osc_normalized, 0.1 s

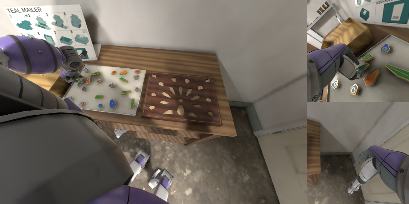R 402 -359 342, 1 0 -100, 99 -17 1, 96, tips 15 -12 123, 21 106 124, 4 106 125, -13 107 122. L 184 645 30, -1 0 -100, 45 -89 0, 14, tips 15 -26 125, 15 -67 125, 6 -43 75, -10 -40 66. Base. Head 37 62. Camera 136 39 518, 38 29 -88, 61 -79 0

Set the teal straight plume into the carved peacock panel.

[0.000, 0.000, 0.000, 0.000, 0.000, 0.000, -1.00, 0.000, 0.000, 0.000, 0.000, 0.000, 0.000, 0.000, 0.000, 0.000, 0.000, 0.000, 0.000, -0.001, 0.000, -0.012, 0.000, 0.000, 0.000, 0.70, 0.000, 0.000, 0.000, 0.000, 0.000, 0.000, 0.000, 0.000, 0.000, 0.000, 0.000, 0.000, 0.000, 0.000, 0.000, 0.000, 0.000]
